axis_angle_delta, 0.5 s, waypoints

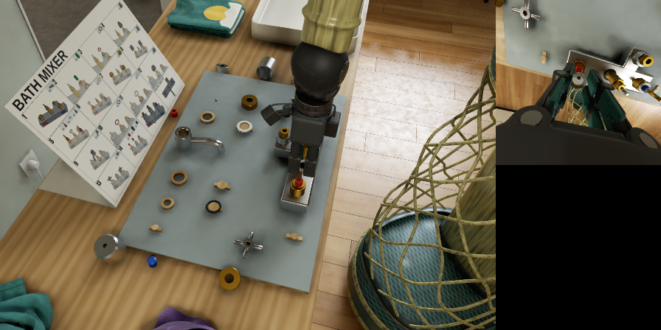R 585 -21 148, 0 0 -100, -53 -85 0, 24. Camera 845 461 797, -18 -60 -78, -96 29 0

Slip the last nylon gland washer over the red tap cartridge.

position: 0.2 -0.1 -1.6; rotation: -0.87 0.49 0.03 0.3; gripper: 0.0
